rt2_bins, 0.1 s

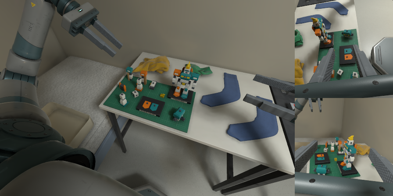R 582 -108 261, 18 98 -7, 98 -19 -4, 128. L 468 377 324, 19 -74 -65, -98 -21 -5, 45. Camera 122 41 572, 58 33 -75, 50 -87 0

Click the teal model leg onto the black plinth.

0 128 128 128 128 128 128 0 129 126 120 136 128 104 165
